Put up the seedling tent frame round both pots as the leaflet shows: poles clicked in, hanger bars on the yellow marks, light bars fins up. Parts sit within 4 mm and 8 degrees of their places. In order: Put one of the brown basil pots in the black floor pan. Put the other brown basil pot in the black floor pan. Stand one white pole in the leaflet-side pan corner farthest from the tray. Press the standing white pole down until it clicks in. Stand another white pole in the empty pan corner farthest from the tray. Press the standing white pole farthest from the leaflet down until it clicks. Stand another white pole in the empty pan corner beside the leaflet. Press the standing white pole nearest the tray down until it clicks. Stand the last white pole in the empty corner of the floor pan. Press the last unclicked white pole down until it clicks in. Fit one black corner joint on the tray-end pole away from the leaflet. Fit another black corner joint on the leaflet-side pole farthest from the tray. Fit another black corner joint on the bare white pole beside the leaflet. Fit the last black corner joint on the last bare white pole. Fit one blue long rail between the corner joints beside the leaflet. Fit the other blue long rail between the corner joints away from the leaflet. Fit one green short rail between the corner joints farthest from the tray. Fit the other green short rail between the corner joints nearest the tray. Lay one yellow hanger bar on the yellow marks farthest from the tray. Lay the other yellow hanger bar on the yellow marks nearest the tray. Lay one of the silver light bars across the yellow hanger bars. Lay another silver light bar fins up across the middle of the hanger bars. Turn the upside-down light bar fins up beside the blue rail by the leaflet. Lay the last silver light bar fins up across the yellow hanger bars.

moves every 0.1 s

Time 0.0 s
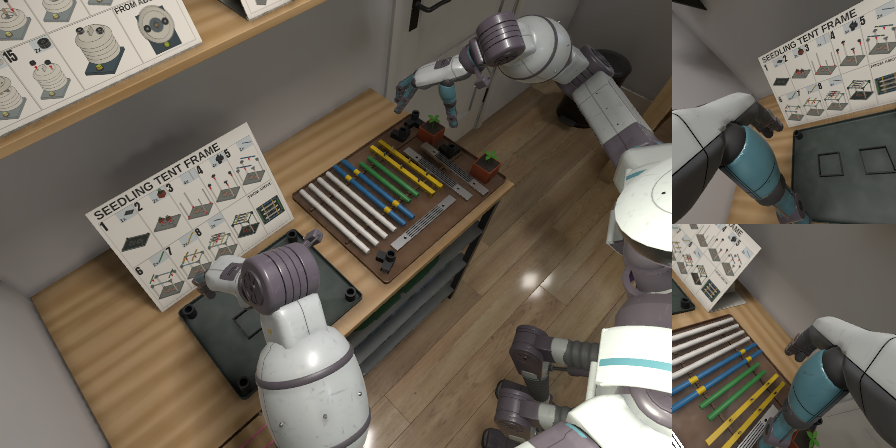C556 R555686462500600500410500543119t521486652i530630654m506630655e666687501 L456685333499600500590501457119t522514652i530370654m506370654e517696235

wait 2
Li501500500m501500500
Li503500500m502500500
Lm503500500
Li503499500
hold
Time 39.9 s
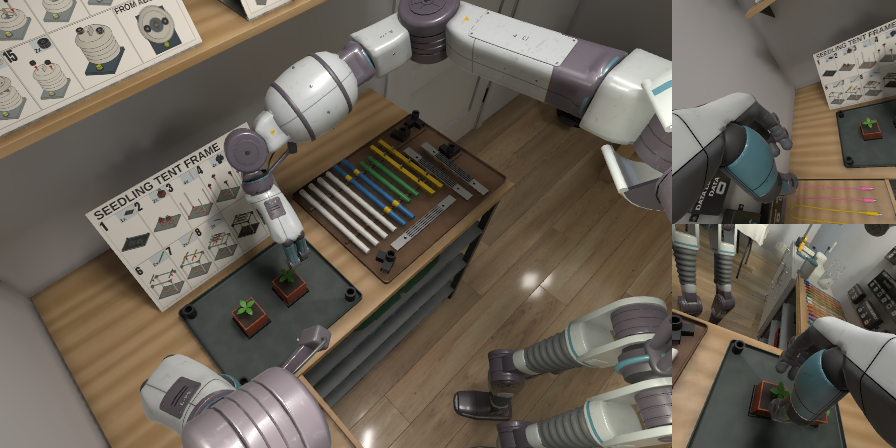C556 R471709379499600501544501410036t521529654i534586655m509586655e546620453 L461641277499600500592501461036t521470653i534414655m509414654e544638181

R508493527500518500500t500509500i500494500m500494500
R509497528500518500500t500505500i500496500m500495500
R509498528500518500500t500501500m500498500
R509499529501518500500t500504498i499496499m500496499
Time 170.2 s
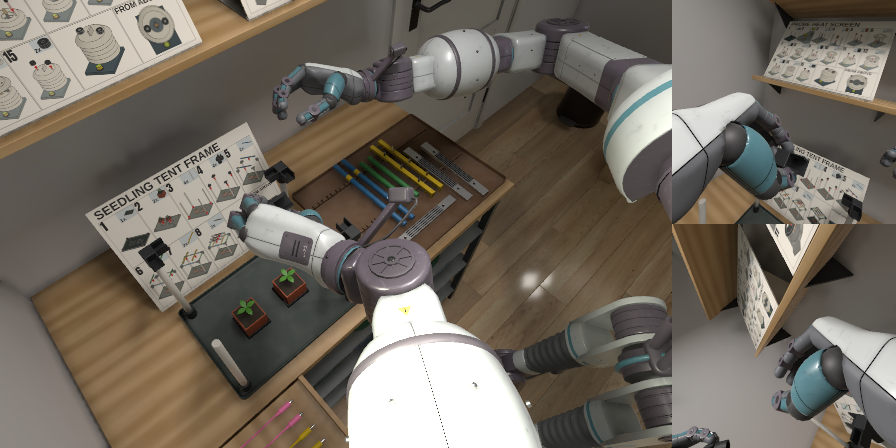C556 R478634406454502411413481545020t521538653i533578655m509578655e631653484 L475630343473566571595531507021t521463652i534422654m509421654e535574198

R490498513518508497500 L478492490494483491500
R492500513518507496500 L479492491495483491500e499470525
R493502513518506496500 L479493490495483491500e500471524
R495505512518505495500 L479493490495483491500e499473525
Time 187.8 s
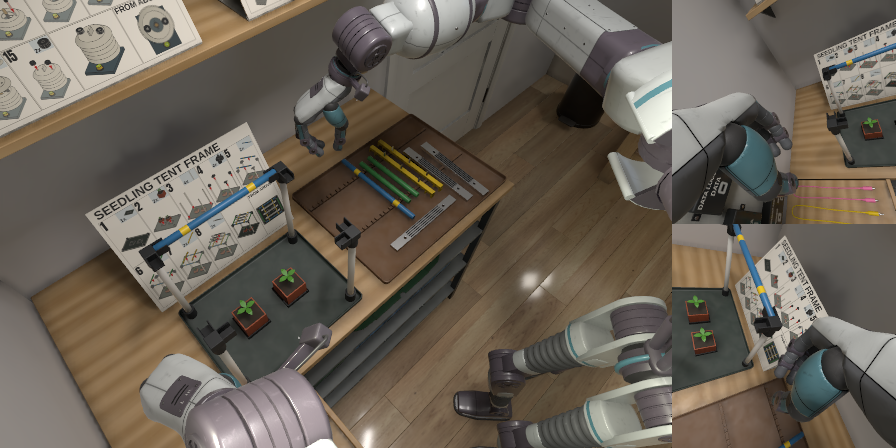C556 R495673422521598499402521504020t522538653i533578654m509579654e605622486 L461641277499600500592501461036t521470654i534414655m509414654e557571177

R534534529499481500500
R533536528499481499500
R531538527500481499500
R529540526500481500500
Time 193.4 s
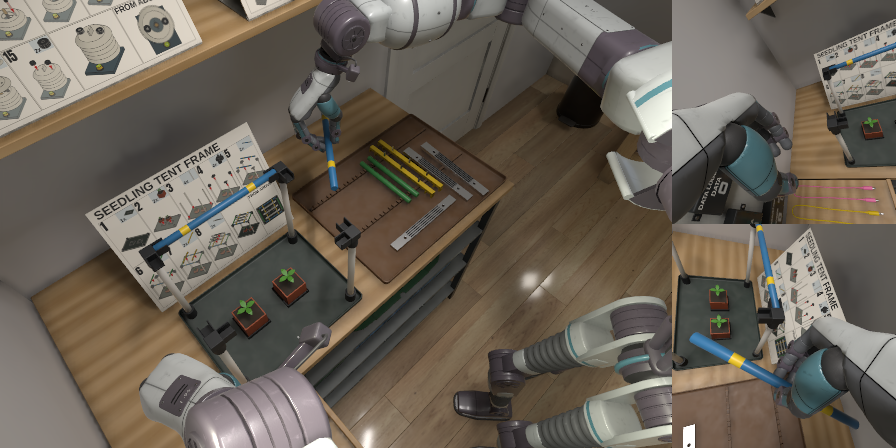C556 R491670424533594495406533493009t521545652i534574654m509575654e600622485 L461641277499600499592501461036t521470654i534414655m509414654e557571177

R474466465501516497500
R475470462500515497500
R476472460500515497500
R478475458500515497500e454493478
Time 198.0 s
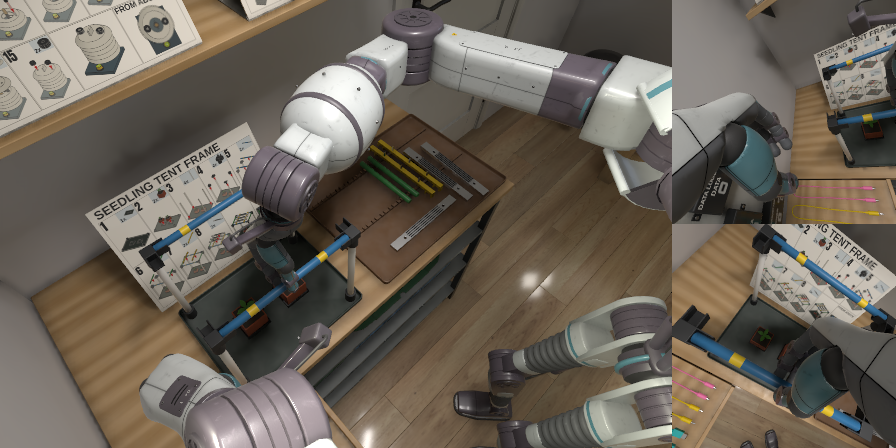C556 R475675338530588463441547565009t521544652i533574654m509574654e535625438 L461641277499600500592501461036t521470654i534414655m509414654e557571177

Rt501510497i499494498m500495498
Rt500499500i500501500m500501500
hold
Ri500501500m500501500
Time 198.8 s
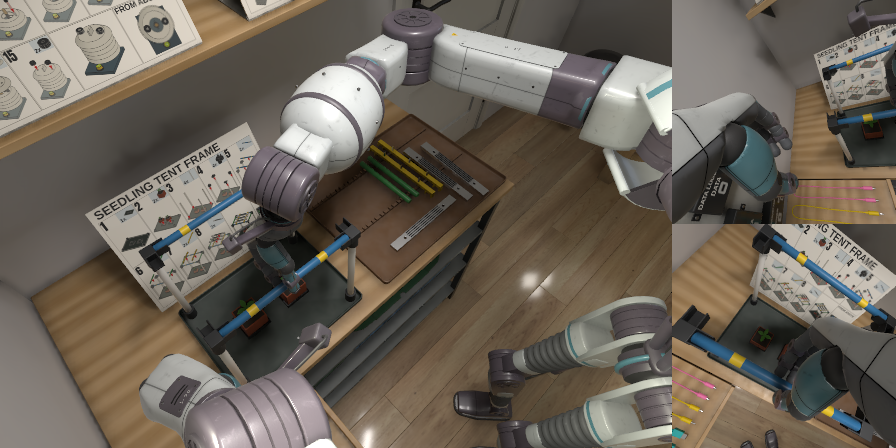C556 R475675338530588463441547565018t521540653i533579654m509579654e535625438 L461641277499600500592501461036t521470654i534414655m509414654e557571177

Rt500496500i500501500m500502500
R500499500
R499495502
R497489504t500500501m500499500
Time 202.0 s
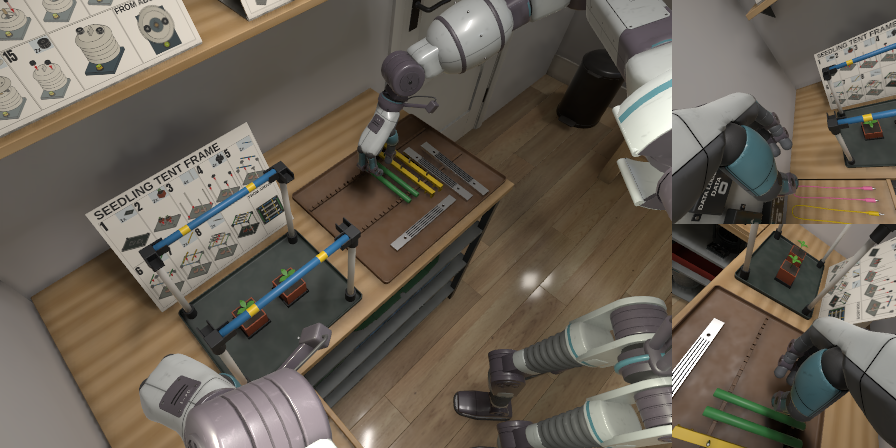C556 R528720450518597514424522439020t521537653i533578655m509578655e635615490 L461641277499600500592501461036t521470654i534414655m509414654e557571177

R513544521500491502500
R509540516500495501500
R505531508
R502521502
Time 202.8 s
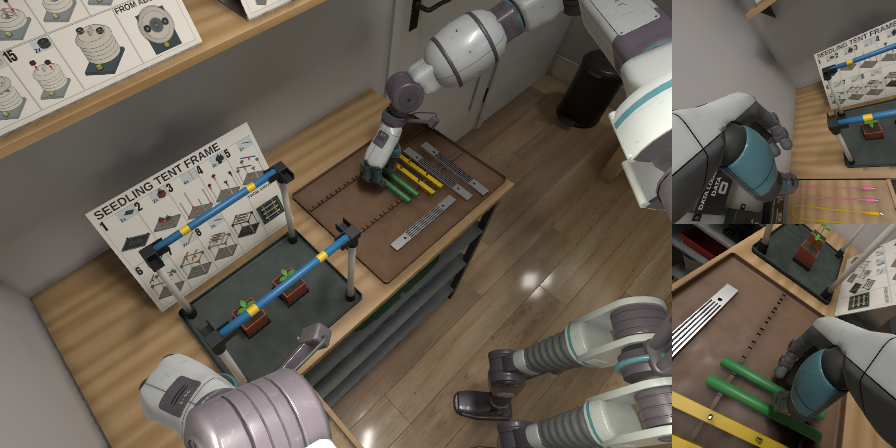C556 R532736455516598515428522435020t521537653i533578655m509578655e633618490 L461641277499600500592501461036t521470654i534414655m509414654e557571177

R500503500
R500507500
R500513500
R500516500
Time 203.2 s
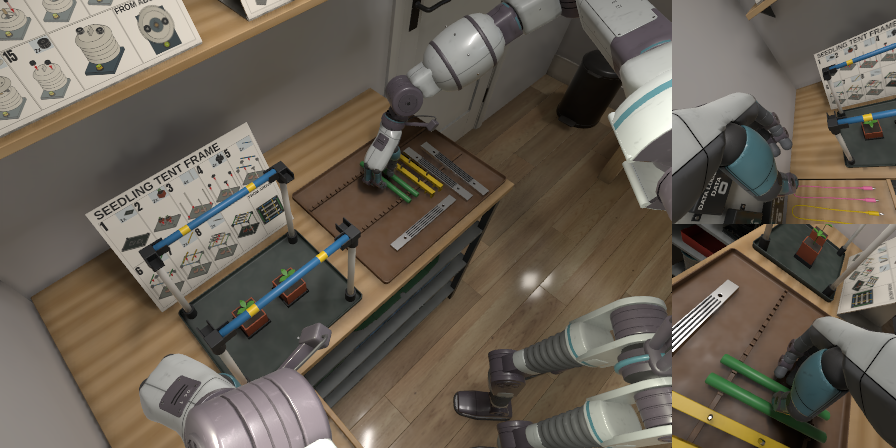C556 R532740455516598515427522435020t521537653i533578655m509578655e632619490 L461641277499600500592501461036t521470654i534414655m509414654e557571177

R500515500
R500510501
hold
hold
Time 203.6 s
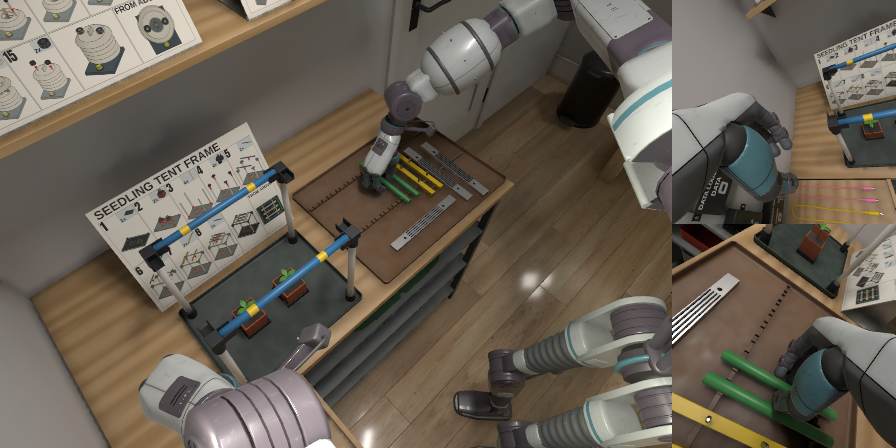C556 R531743455516598515427522435018t522540653i533578655m509578655e630621490 L461641276499600500592501461036t521470654i534414655m509414654e557571177

Rt499500501i500498500m500498500
Rt500503501i500494500m500495500
Rm500495500
Rt500499500i500494500m500495500
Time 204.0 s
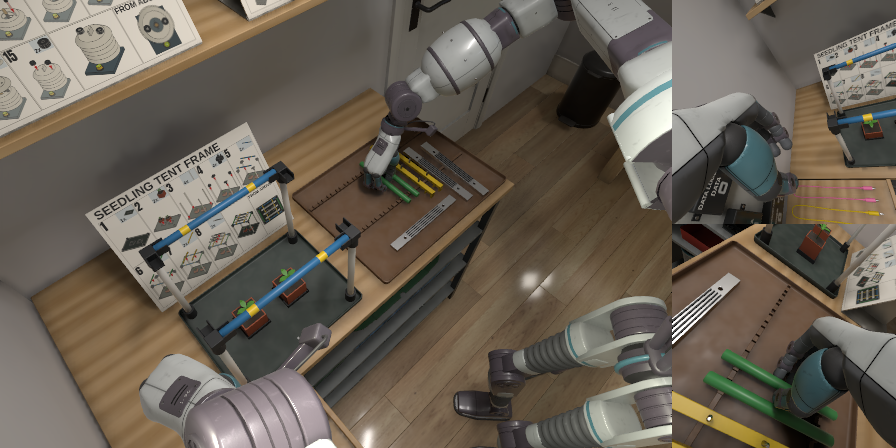C556 R532743456516598515427522435013t521541654i533574655m509575655e630621490 L461641277499600500592501461036t521470654i534414655m509414654e557571177

R500501500t500507498i500496499m500497499
Rt502521492i499490496m499491495
Rt504535486i497485493m499485492
Rt505538483i497483492m499484491
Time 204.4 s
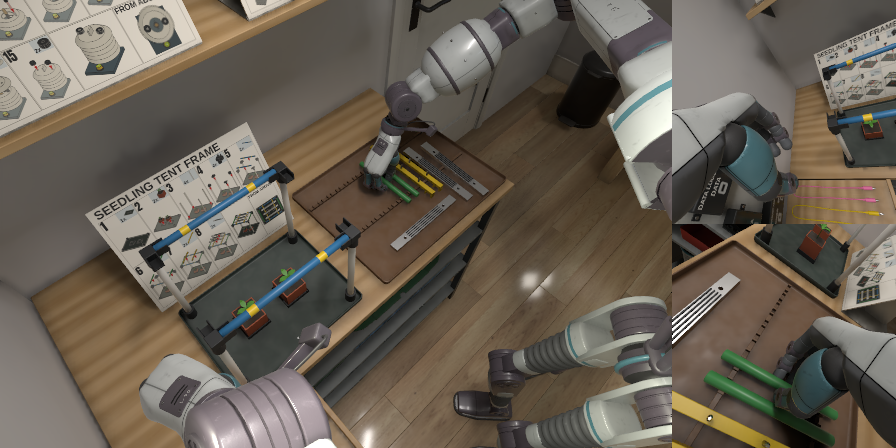C556 R532744456516598515427522435010t521543653i533573654m509573654e630621490 L461641277499600500592501461036t521470654i534414655m509414654e557571177

Rm499483492
Rt505536484i497482493
hold
hold
R500494500
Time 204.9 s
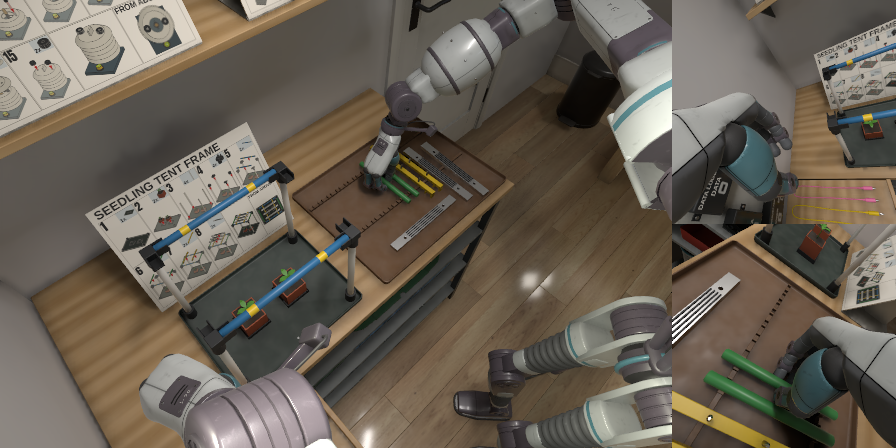C556 R532744456516598515428522435009t522544653i533573654m509573654e630621490 L461641277499600500592501461036t521470654i534414655m509414654e557571177

R500487500
R500480500
R500474498
R499467490
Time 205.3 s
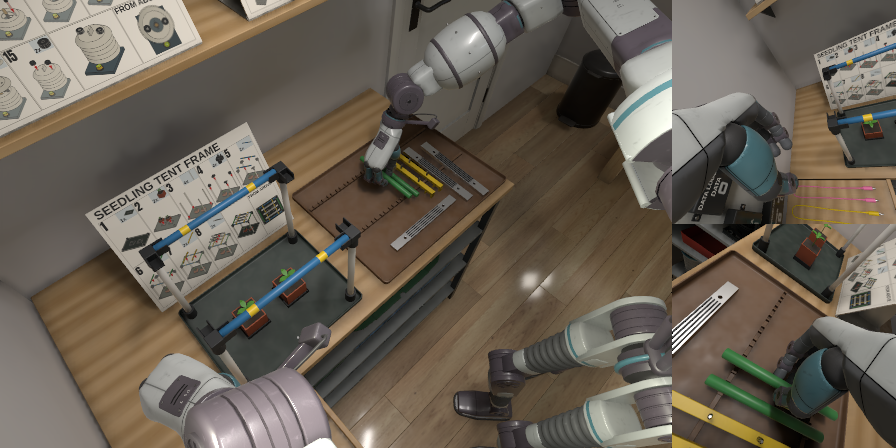C556 R532736455516598515428522435009t522544653i533573654m509573654e633618490 L461641277499600500592501461036t521470654i534414655m509414654e557571177

R498461482
R497457475
R497455470e508497500 Le499500500
R495455467
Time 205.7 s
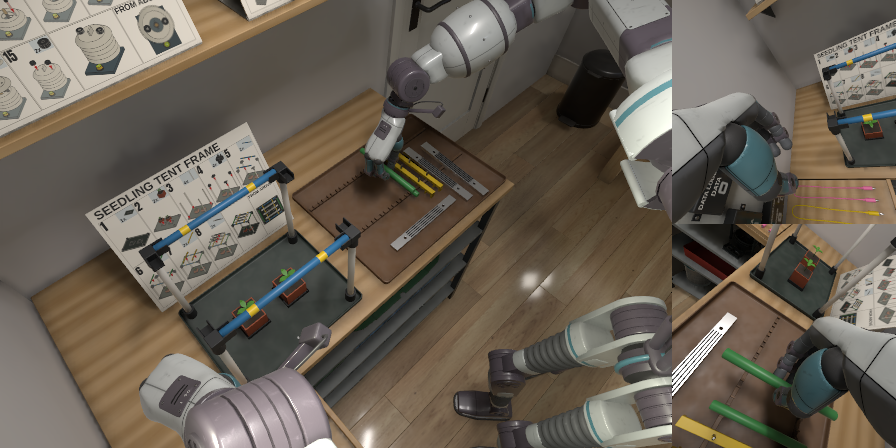C556 R531719446515598515427522435009t522544653i533573654m509573654e637615490 L461641277499600500592501461036t521470654i534414655m509414654e557571177

R492454464
R489454464
R490460464
R488461463
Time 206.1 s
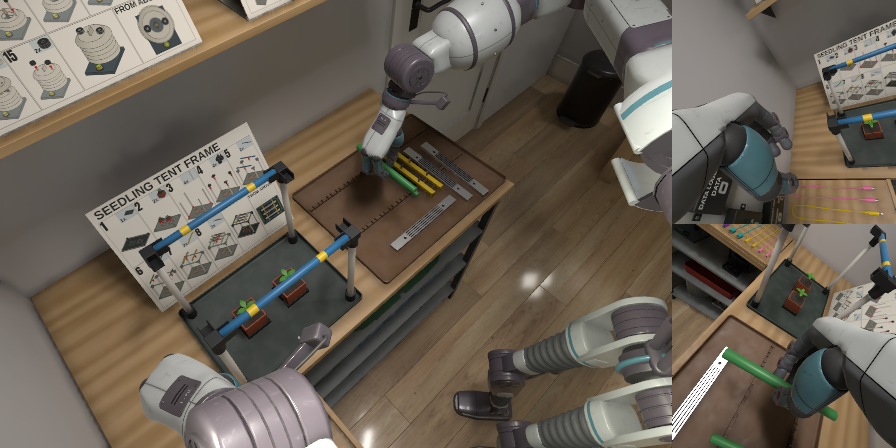C556 R528703433515598515427522435009t522544653i533573654m509573654e634615490 L461641277499600500592501461036t521470654i534414655m509414654e557571177

R485460463
R483462462
R483464462e466504498
R481465461e460502496
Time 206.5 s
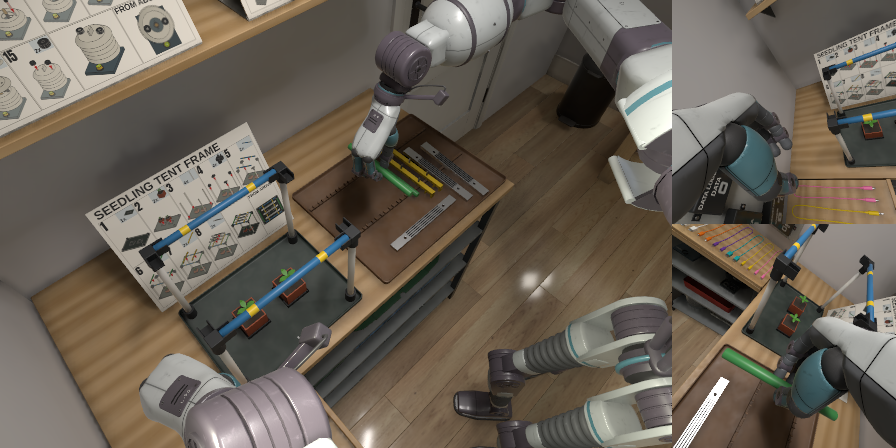C556 R521685415516598515428522435009t522544653i533573654m509573654e622618490 L461641277499600499592500461036t521470654i534414655m509414654e557571177

R479465461
R478470460
R475469461
R472470461
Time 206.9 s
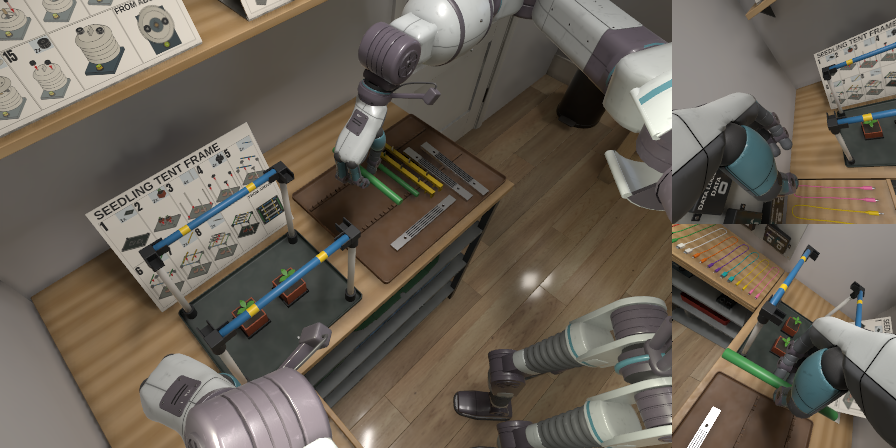C556 R512670398516598515428522435009t522544653i533573654m509573654e603619486 L461641277499600499592501461036t521470654i534414655m509414654e557570177

R471472461
R470475460
R468477460e447495477
R465479461
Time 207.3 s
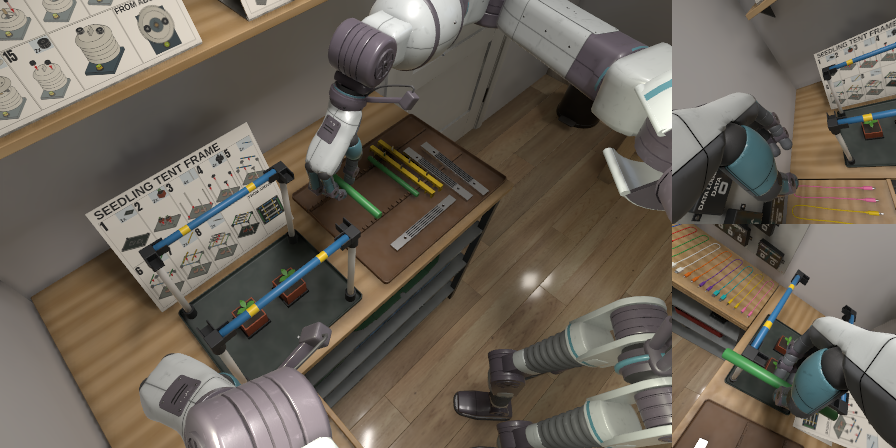C556 R499660381516598514428522434009t522544653i533573654m509573654e580619478 L461641277499600499592501461036t521470654i534414655m509414654e557570177

R463480462
R462485462
R461487463
R459489464e457494466
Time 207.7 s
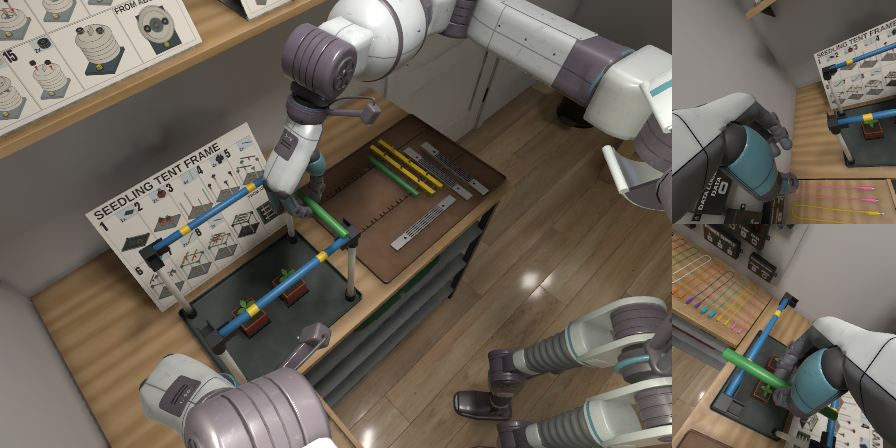C556 R483652365517598514428522434009t522544653i533573654m509573654e558618464 L461641277499600499592501461036t521470654i534414655m509414654e557570177

R457491466e460493465
R456495467e462495463
R455498468e465498462
R453502469e467499461 Le500503499
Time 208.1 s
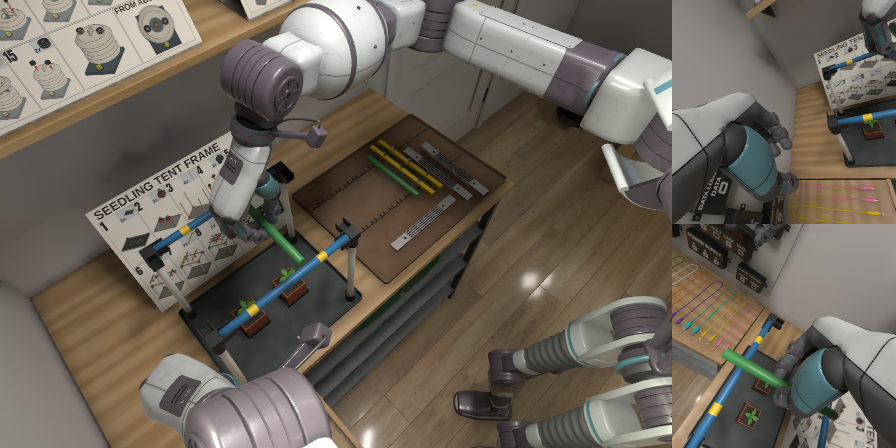C556 R465650351517597514428522434009t522544653i533573654m509573654e542615448 L461641277499600499592501461036t521470654i534414655m509414654e557570177

R452505471e469500461
R452510473e471502460
R452512474e474503459
R452515477e477504459
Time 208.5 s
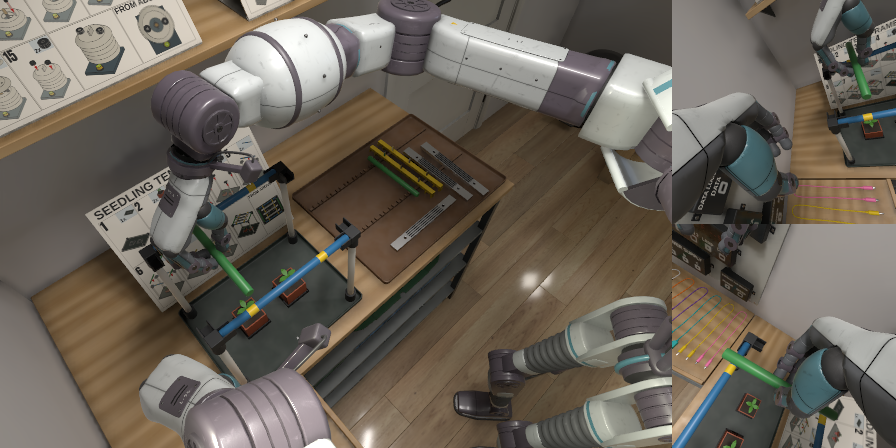C556 R444653339517597514428522434009t522544653i533573654m509573654e529615431 L461641277499600499592501461036t521470654i534414655m509414654e557571177

R454521480e479507460
R461528485e484511466
R470530489
R483526495
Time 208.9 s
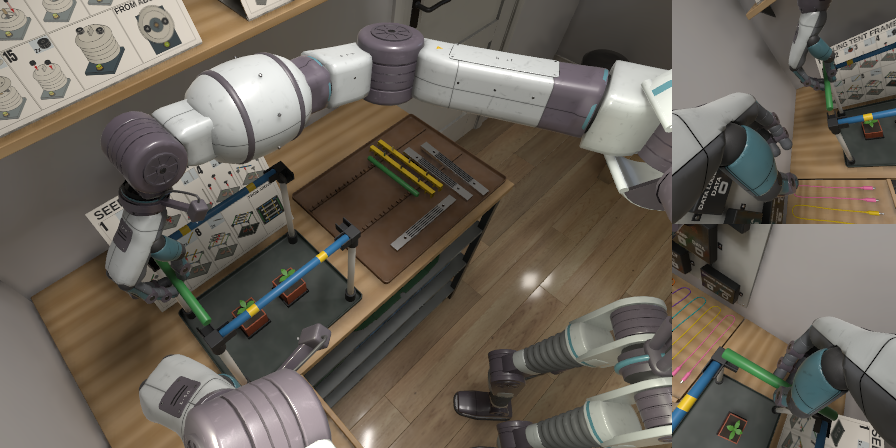C556 R428663331518597514428522434009t522544653i533573654m509573654e521619415 L461641276499600499592501461036t521470654i534414655m509414654e557571177

R494520500
R500511503
hold
R500500501500500501500
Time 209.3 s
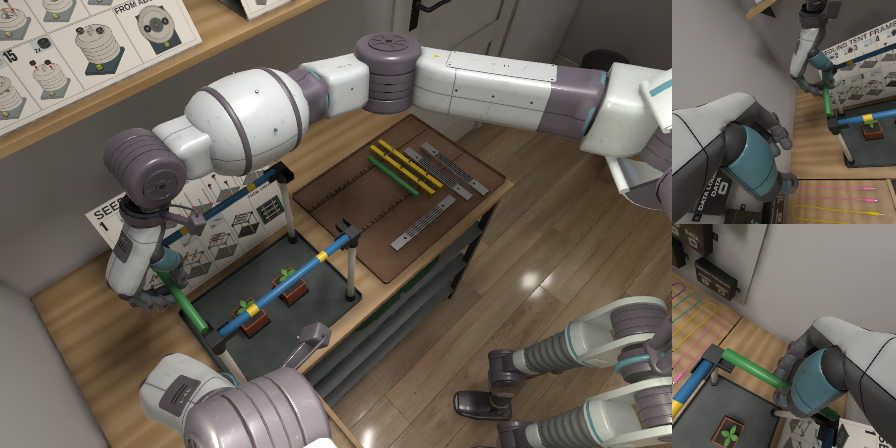C556 R427668331516598514428522434009t522544653i533573654m509573654e521622414 L461641277499600500592501461036t521470654i534414655m509414654e557571177

hold
R500501500
hold
R500501501
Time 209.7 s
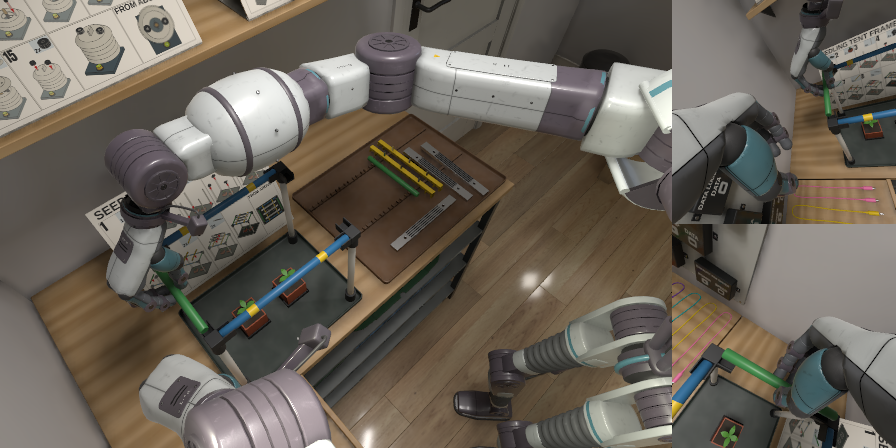C556 R426668331516598514428521434009t522544653i533573654m509573654e521622414 L461641276499600500592501461036t521470654i534414655m509414654e557571177

R500502501500499500500
R501503501
R501504500500499500500
R500505500
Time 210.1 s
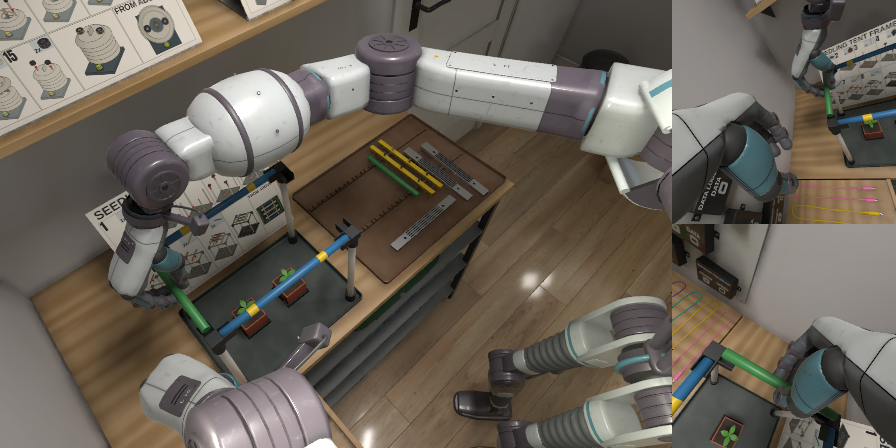C556 R427669332516598514428521434009t522544653i533573654m509573654e522623415 L461641277499600500592501461036t521470654i534414655m509414654e557571177

R500505500
R500505500
R500504500
R500505500
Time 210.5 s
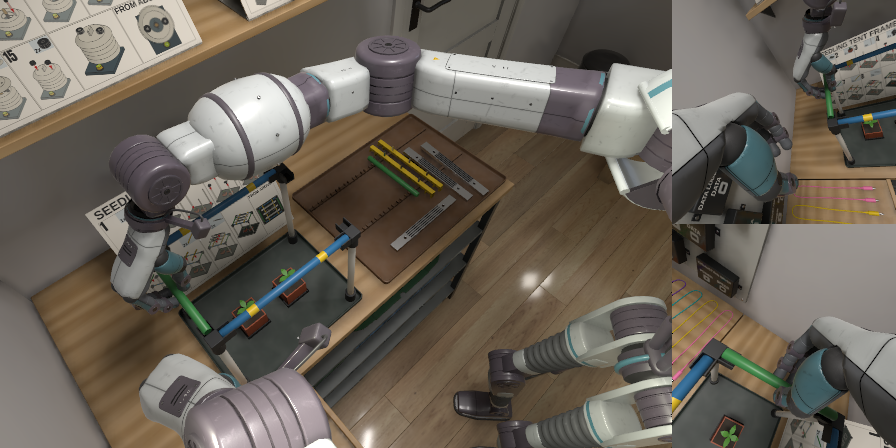C556 R427672332516598514428521434009t522544653i533573654m509573654e522624415 L461641277499600500592501461036t521470654i534414655m509414654e557571177

R500505500
R500505500
R500504500
R500504500
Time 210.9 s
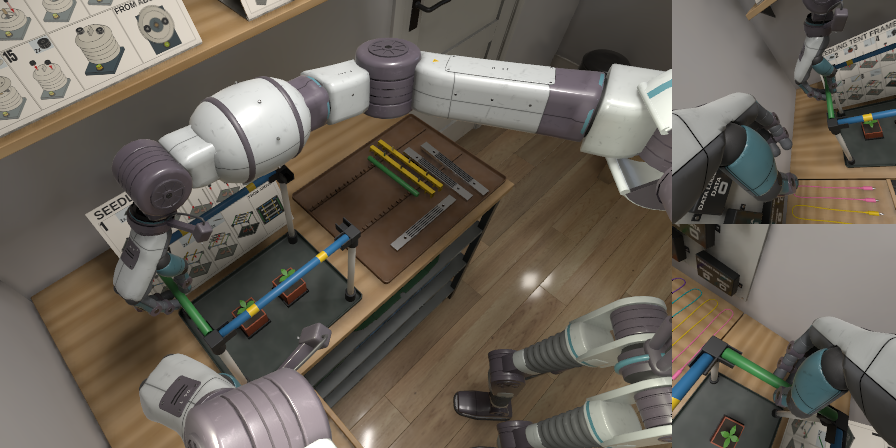C556 R427674332516598515428521434009t522544653i533573654m509573654e522625415 L461641277499600500592501461036t521470654i534414655m509414654e557571177

R500505500
R500504500
hold
R500500500
hold
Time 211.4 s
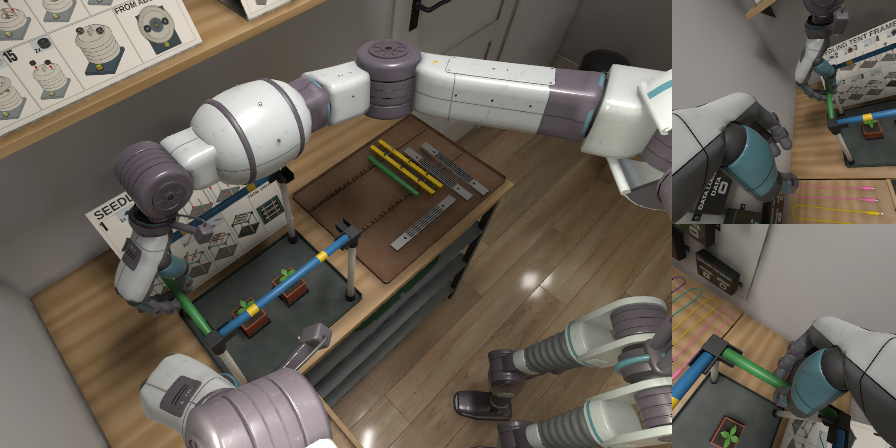C556 R427675332516598515428521434009t522544653i533573654m509573654e522626415 L461641277499600500592501461036t521470654i534414655m509414654e557571177

hold
hold
hold
hold
Rt502518494i499490497m499491496
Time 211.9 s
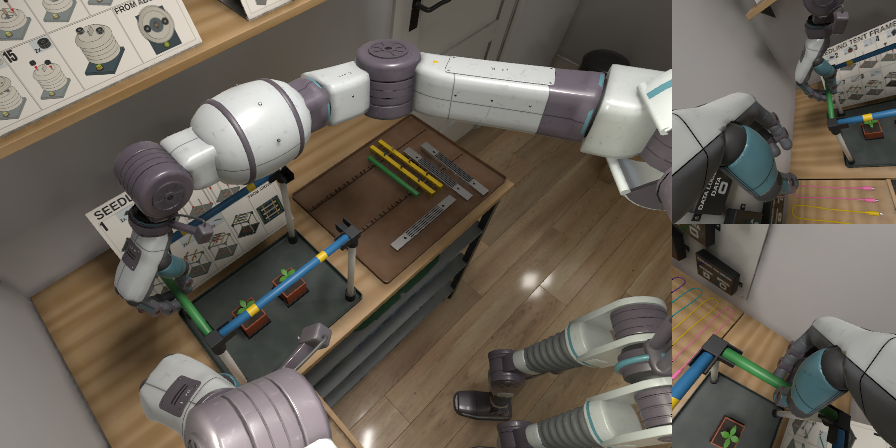C556 R427675332516598514428521434009t522544653i533573654m509573654e522626415 L461641277499600500592501461036t521470654i534414655m509414654e557571177

Rt500499500i500499500m500499500
Ri500501500m500501500
hold
Rt500501500i500501500m500501500
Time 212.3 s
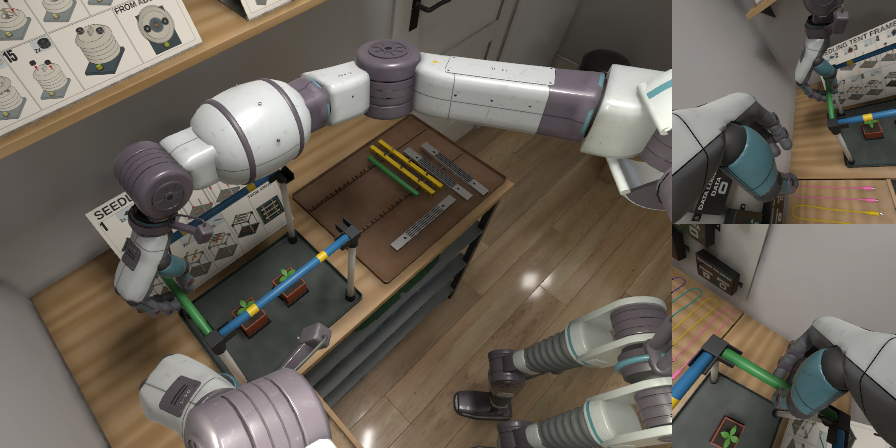C556 R427674332516598514428521434013t522541653i534575655m509575655e522626415 L461641277499600500592501461036t521470654i534414655m509414654e557571177

Rt500500499i500501500m500501500
Rt500496500i500505500m500505500
Rt500495500i500506500m500506500
Ri500504500m500504500
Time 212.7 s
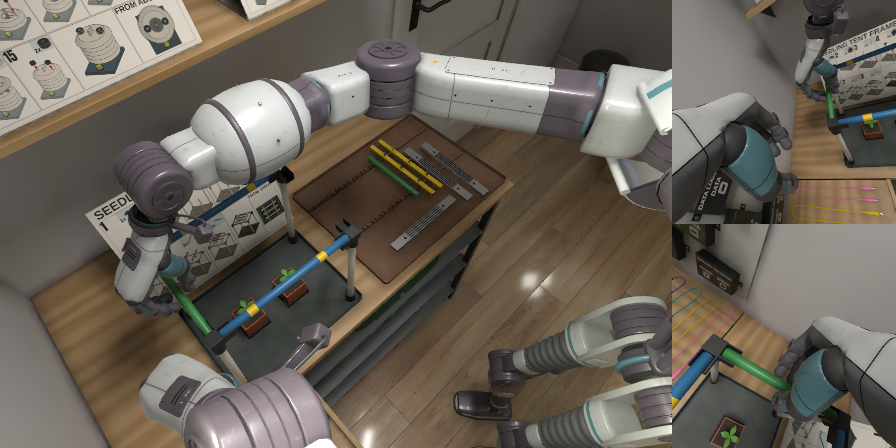C556 R427675332516598515428521434022t521537653i534580655m509580655e522626415 L461641277499600500592501461036t521470654i534414655m509414654e557571177

Ri500501500m500501500
R500496500
R500491500
R501483500t500502500i500499500m500499500
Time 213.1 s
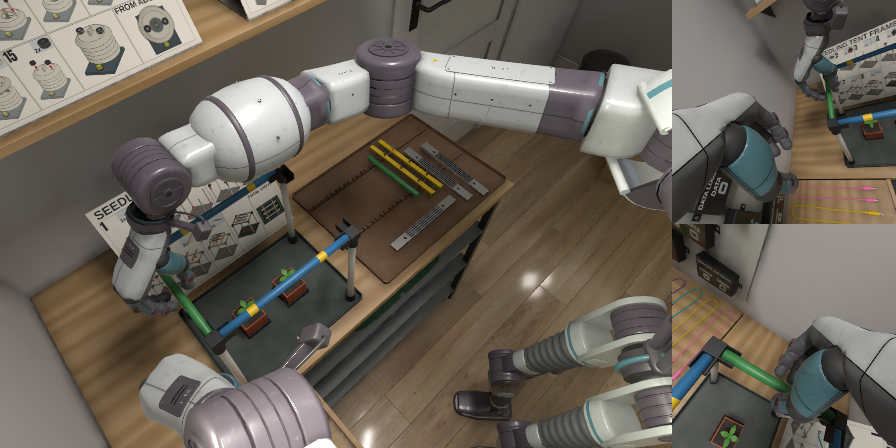C556 R427673332516598514428521434024t521536653i534580655m509580655e522625415 L461641277499600500592501461036t521470654i534414655m509414654e557571177

R502478501t501508499i499496499m500496499
R507474509t500501500i500499500m500499500
R517473520t500507499i500496499m500496499
R526475531t499497500i501500500m500501500
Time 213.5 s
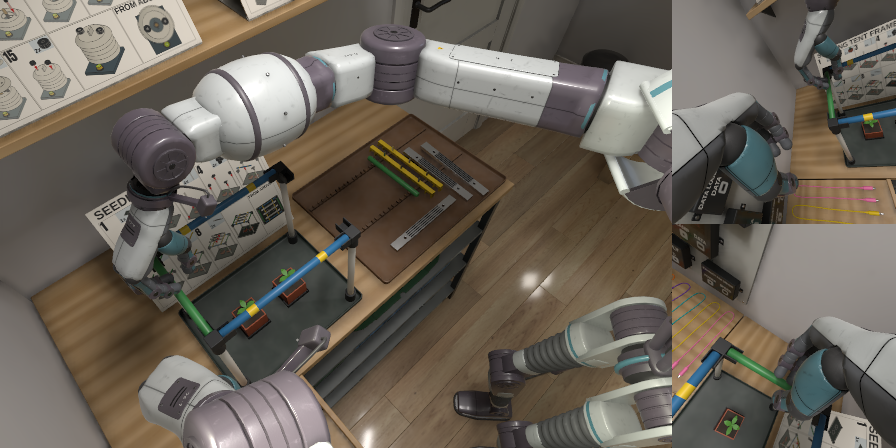C556 R431661337515598515428521433015t522541652i534577654m509577654e524621419 L461641276499600500592501461036t521470654i534414655m509414654e557571177

R531478538e522491543
R534484541t500496501e526493545
R536488541e528496545
R536494541e530500544
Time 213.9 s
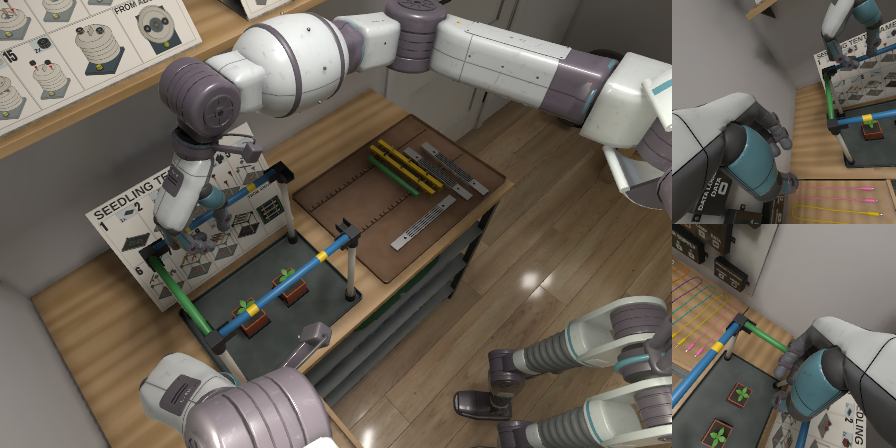C556 R446655354514598515428520433020t521538653i534577654m509579654e534618438 L461641277499600500592501461036t521470654i534414655m509414654e557571177

R536497541e532501542
R536498542e535501540
R536501543e537502538
R537505543e539503537
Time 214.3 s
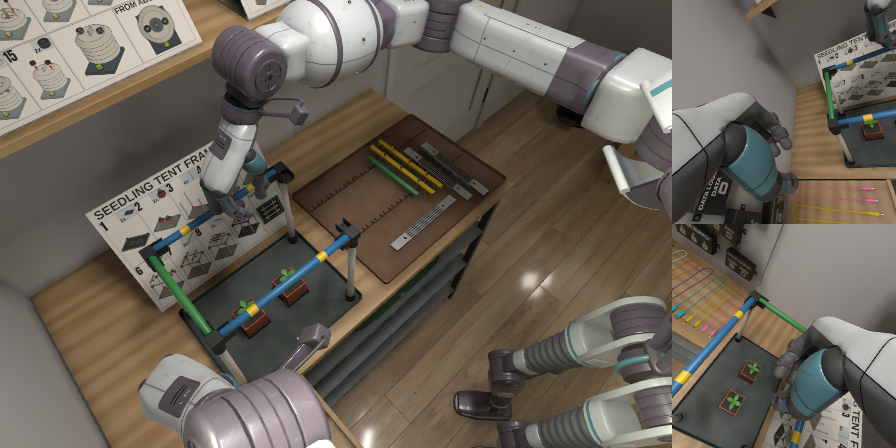C556 R461655371514598515428520433020t522538653i534578654m509579654e549619456 L461641277499600500592501461036t521470654i534414655m509414654e557571177

R536507542
R535508541
R535510541
R535513541
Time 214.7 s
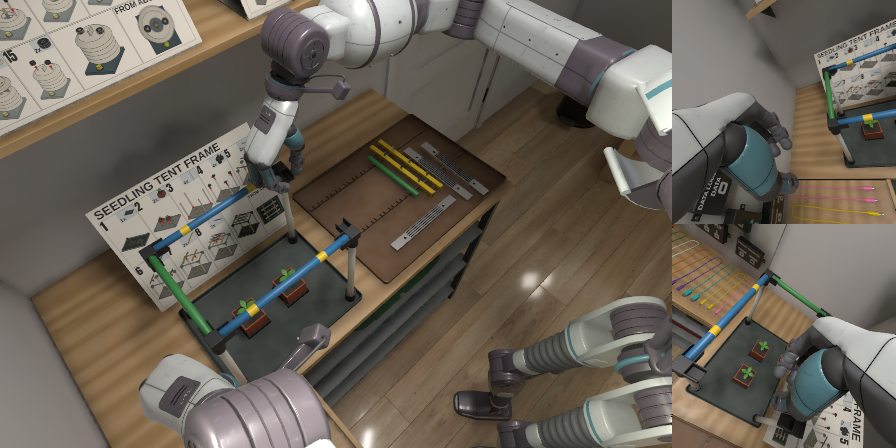C556 R474658386514598515428521433020t522538653i534578654m509579654e567621470 L461641277499600500592501461036t521470654i534414655m509414654e557571177

R535515541
R535516540e548498525
R534517540
R533519539500501499500
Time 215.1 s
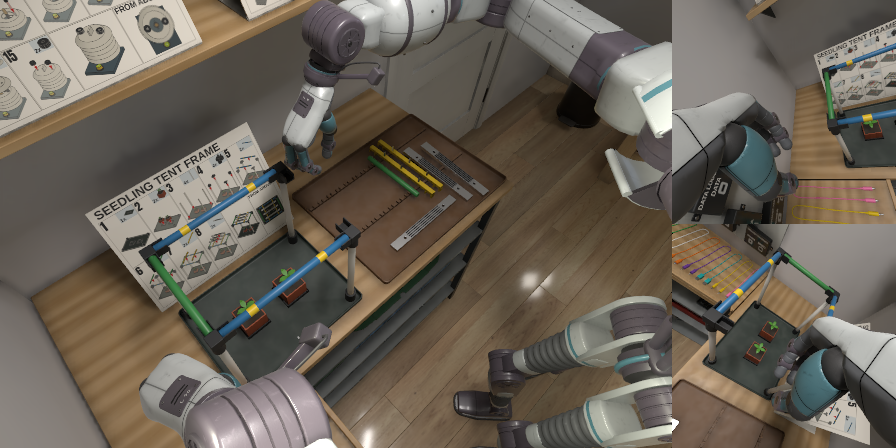C556 R490665406515598515428521434020t522538653i534578654m509579654e587621481 L461641277499600500592501461036t521470654i534414655m509414654e557571177

R533521538
R533523537
R532524537
R532526537
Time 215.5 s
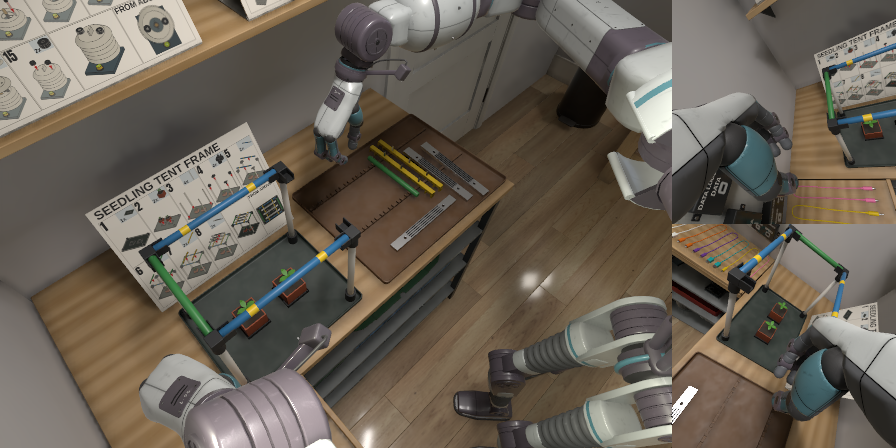C556 R504675421515598515428521434020t522538653i534578654m509579654e608620487 L461641277499600500592501461036t521470654i534414655m509414654e557571177

R531527536
R530529535
R529531534
R528532533
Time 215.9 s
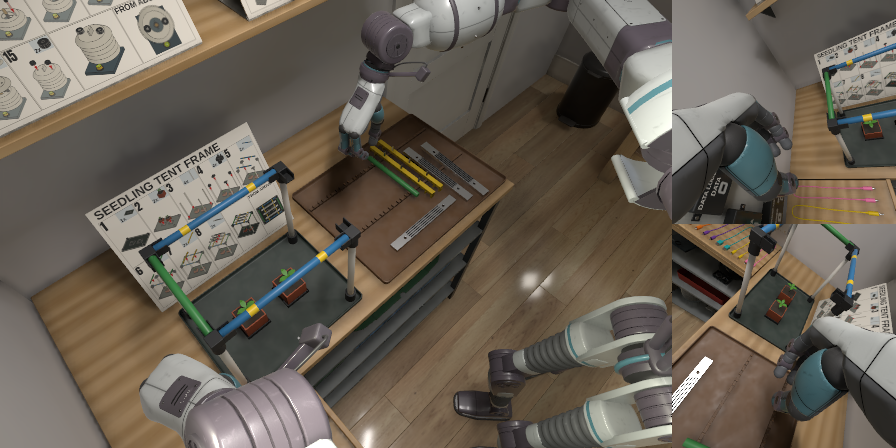C556 R517688436515598515428521434020t522538653i534578654m509579654e626617490 L461641277499600500592501461036t521470654i534414655m509414654e557571177

R528534532
R527536531
R526538530500501500500
R524539528
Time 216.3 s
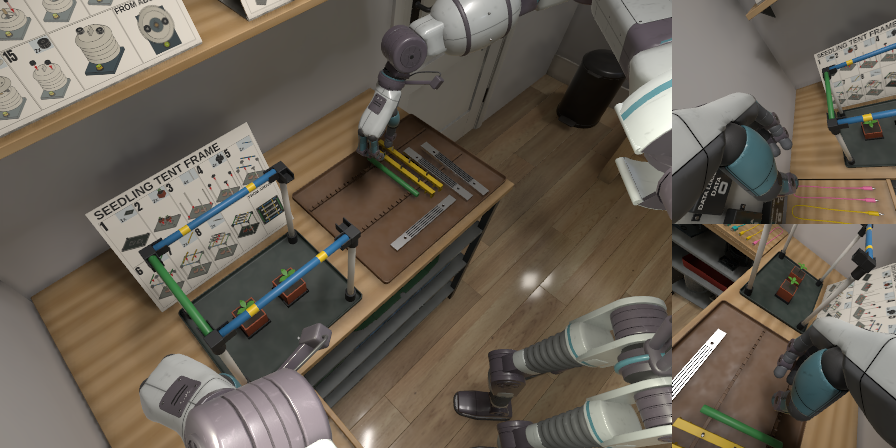C556 R528703449516598515427522435020t522538653i534578654m509579654e639612490 L461641277499600500592501461036t521470654i534414655m509414654e557571177

R523542527e514498499
R521544524
R518546521
R514546517
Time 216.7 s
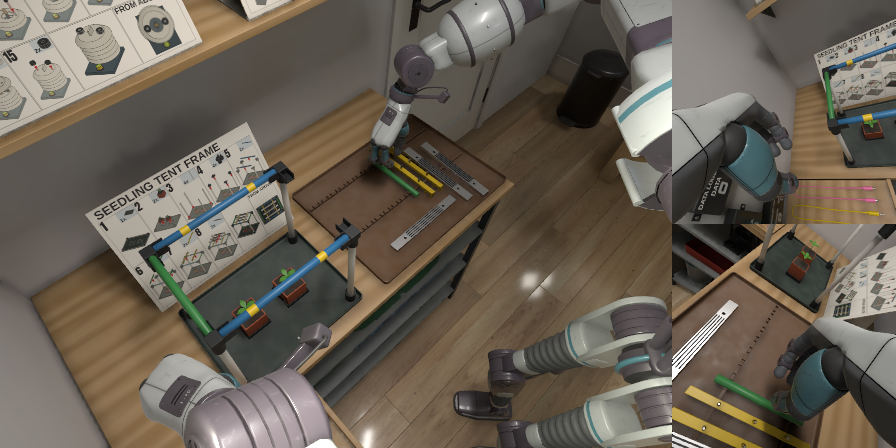C556 R536722459516598515427522435020t522538653i534578654m509579654e643612490 L461641277499600500592501461036t521470654i534414655m509414654e557571177

R510545511
R505536505
R501525502
R500514500
